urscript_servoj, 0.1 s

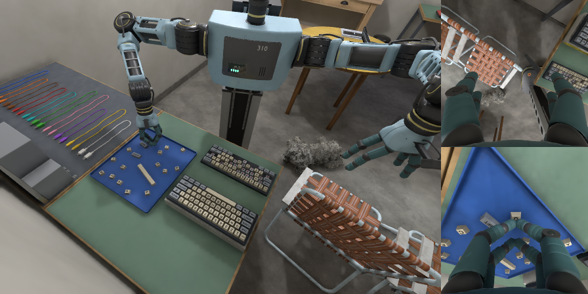R joints 94 112 -123 137 -116 57 100, 307 -360 33, 24 9 -97, -36 93 0, 0, tips 18 -4 131, 19 9 131, -19 6 130, -19 -4 131. L joints 119 58 -103 86 -76 102 -62, 497 339 298, 0 0 -100, 0 -100 0, 112, tips 19 66 131, 19 -66 131, -19 -66 131, -19 66 131. Torso joints 705. Base. Camera 834 -35 688, -64 -4 -77, -13 99 6
servoj([1.6451, 1.9501, -2.1467, 2.3972, -2.0227, 1.0028, 1.7455]) # right
rq_move(255) # right
set_thumb([0.018, -0.004, 0.131]) # right
set_index([0.019, 0.009, 0.131]) # right
set_middle([-0.019, 0.006, 0.130]) # right
set_ring([-0.019, -0.004, 0.131]) # right
servoj([2.0728, 1.0117, -1.8028, 1.5025, -1.3208, 1.7852, -1.0837]) # left
rq_move(0) # left
set_thumb([0.019, 0.066, 0.131]) # left
set_index([0.019, -0.066, 0.131]) # left
set_middle([-0.019, -0.066, 0.131]) # left
set_ring([-0.019, 0.066, 0.131]) # left
set_torso([0.705])
set_base([0.000, 0.000, 0.0000])

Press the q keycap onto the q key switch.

servoj([1.6517, 1.9200, -2.1093, 2.4325, -1.9841, 1.0433, 1.7045]) # right
set_thumb([0.018, 0.007, 0.125]) # right
set_index([0.019, -0.009, 0.122]) # right
set_middle([-0.019, -0.009, 0.122]) # right
set_ring([-0.019, 0.012, 0.122]) # right
set_base([0.000, 0.000, 0.0001])
